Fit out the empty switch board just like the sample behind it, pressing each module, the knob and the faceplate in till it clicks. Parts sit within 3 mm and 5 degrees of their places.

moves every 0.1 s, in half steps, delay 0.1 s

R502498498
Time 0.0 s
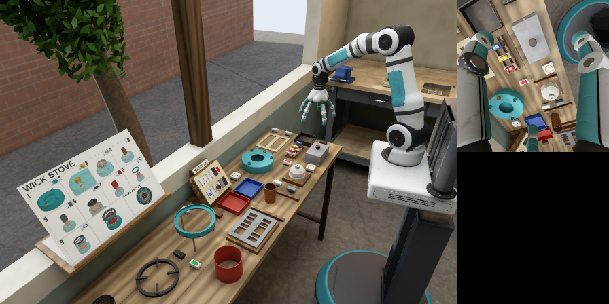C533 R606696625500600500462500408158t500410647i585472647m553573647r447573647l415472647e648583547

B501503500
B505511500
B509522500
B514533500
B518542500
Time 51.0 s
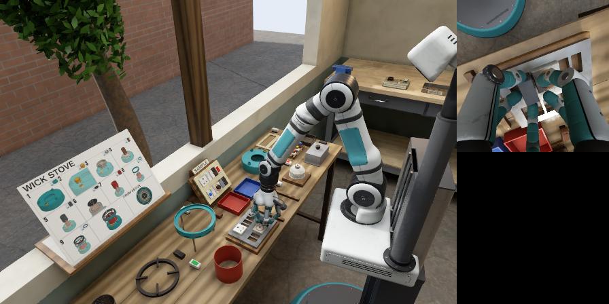C533 R525749494490598485405495530040t500470647i523492645m514520645r482524647l476492645e581602478

hold
R502498502i501500501m501501501
hold
Rt500503499r502496498
Ri499500499m500500499l501500500
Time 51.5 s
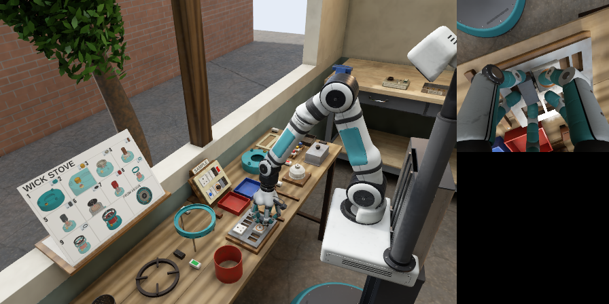C533 R525749495490598485405494530043t500470647i526492646m516522646r482525647l474492646e581602478

R502500498i500500499
R503502496500498500500
R501504496t500505498i498501499m498498499r503495498l502501499
Rt500507497i495502498m497496498r505492497l505502498
R502500500t500508497i494502498m496495498r505491496l506502498
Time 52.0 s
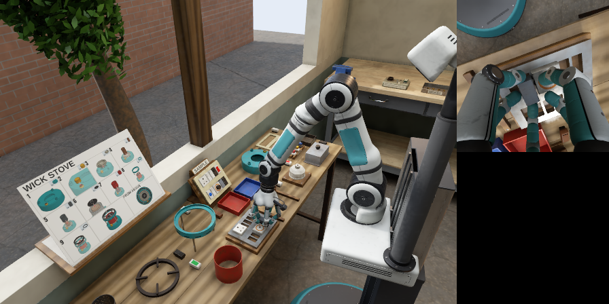C533 R525750494490598485405495529042t500470647i525492645m516521645r482524647l475492645e580603478

R504502501i495502498m497496498r505490496
R504504501i497501499r504490496l503501499
R502506500t500505498i501500500m501501500r502491497l500500499
R502506500t500504499i503499502m502503502r501493498l499499501
R502504500t500503499i504498502m503503502r500494498l498499501
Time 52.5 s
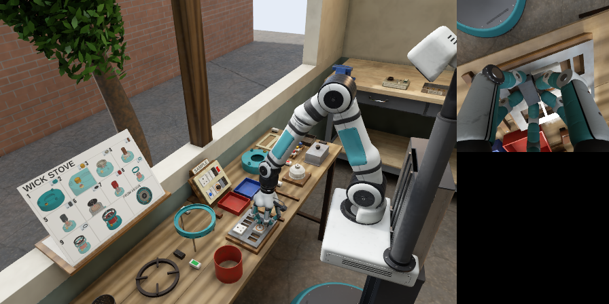C533 R525751494490598485405495529037t500471646i519494643m512517643r484525647l478493644e579603479

R502502500i504499502m502503502r500495499l498499501
Rt500503499i503499501m502502501
Ri503499501m501502501r501496499l498499501
Rt500502499r501497499
hold
Rt500501500r501498500
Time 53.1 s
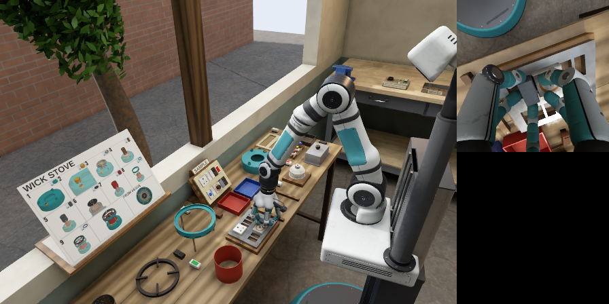C533 R525752494490598485405495529041t500470647i525492646m515521646r482525647l475492646e578603479

Rt500501500i499500500m500499500r500499500l501500500
Rt500499500i499500500m501500500r499500500l500500499
Ri501500500m501501500r499501500
Rt500499500l498500500
Rt500498500i502499500m501502500r499501500
Rt500497500i503499500m502503500r498502500l497499501
Ri503499500m502503500r499502500l496499500
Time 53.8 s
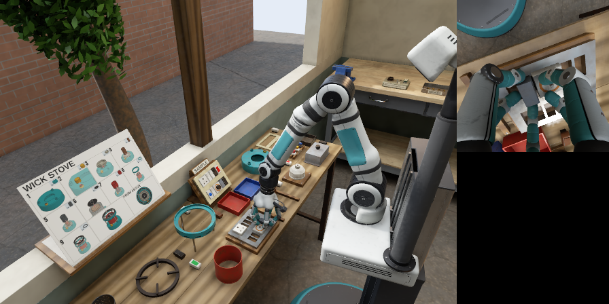C533 R525752494490598485405495529045t500468647i526492646m516522646r481526647l474492646e578603479

Ri504499500m502503500r500501499l496499500
Rt500501500m502503501
R502492500t500501500i503499501l498499501
R502482500
R504476501502500498500t500503499i498501500m498498500r502497500l502500500
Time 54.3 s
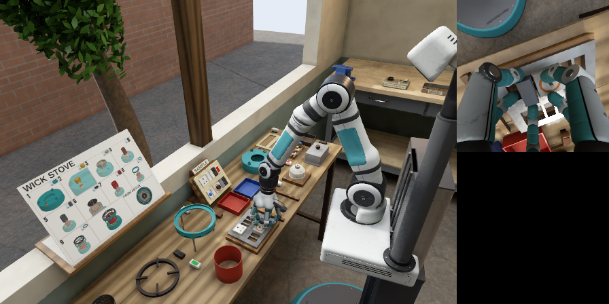C533 R525752494490598485405495529050t500467647i530490646m519526646r481527646l469490646e579603479

R506478501507500495500t500507500i494502500m496495500r504494500l506502500
R506484503512500492500t500510500i490503500m494492500r506492500l509503500
R505492505512500490500t500511500i489503500m493491500r506491500l511504500
R503498505512500490500t500511500i488504500m493490500r507490500l511504500
R503500505513500492500t500502499i497501499m498498499r501498499l503501499
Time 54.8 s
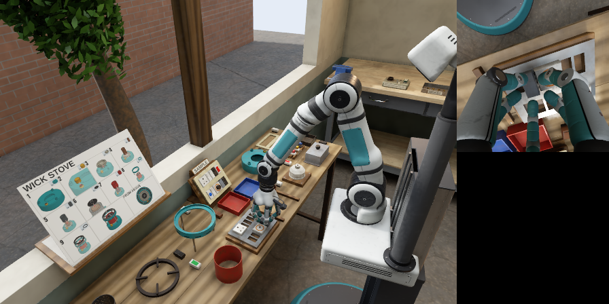C533 R526747495495600492404498529032t500477647i523493647m514520647r486520647l477492647e582601475

R503498505511500494500t500505497i492503496m496494496r505494496l507502496
Rt500502500i498501500m499498500r501498500l503501500
Ri497501501m499498501r501498501
R502500500t500502502m499499502r501499502l501500502
Rt500501500i497501499m499498499r501498499l502501499
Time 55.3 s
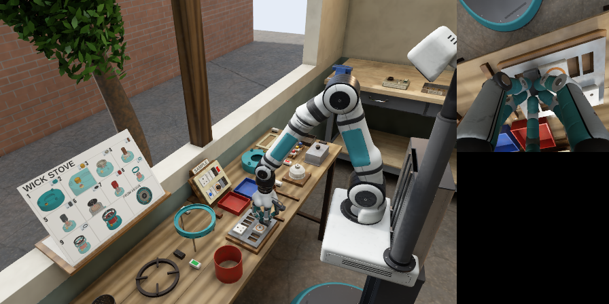C533 R527747496500600500404500529017t500483646i515495646m510513646r490514645l484495646e581601474

Rt500505497i492502496m495493496r505493496l508503496
R502504500t500501500i499500500m499499500r500499500l501500500
R502510500i502499501m501501501r500501501
R502514500r499502502
R504514501
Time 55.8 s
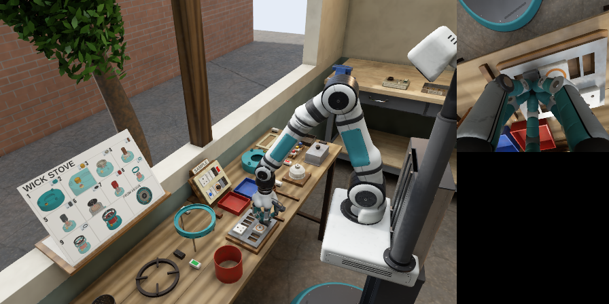C533 R527749496500600500404500529012t500486646i512496646m508511646r492511646l487496646e580602475

R504516501m501501501
R504522501t500499500
R504526501i502500501m501502501r499501501
R504532501
R504528501
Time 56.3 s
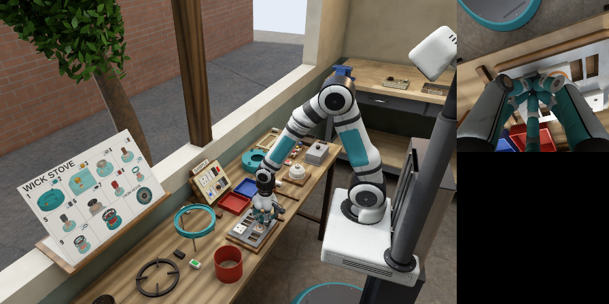C533 R527752496499600500404500529012t500486646i513496646m508511646r492511646l486495646e577603476

Rt500498502i502500502m501502502
Rt500500501i499501500m499499500r501499500l503501499
Rt500503499i494502497m496495497r503495497l508503496
Rt500507496i490504494m493491494r506491494l512504493
R502514502t500505498i492502496m495493496r505493496l508503495
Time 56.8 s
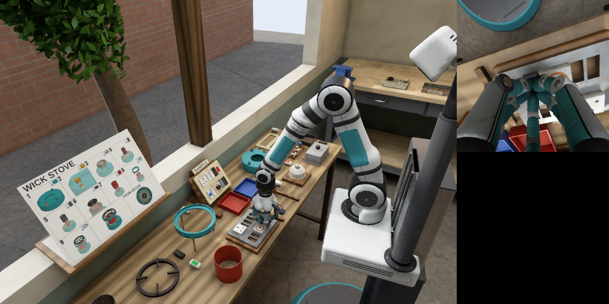C533 R527752496500600500404500529010t500487645i512496645m508510645r493511645l489496645e577603476

R500488502t500500501i499500499m499499499r501498499l501500498
R499464504t500493502i507498502m504506502r496505502l493498502
R503446507502504502500t500488502i512496502m508510502r492510502l487496502
R510438522502508502500t500487501i514496502m509512502r491512502l486496502
R519436546502512500500t500487501i514496501m509512501r491512501l486496501
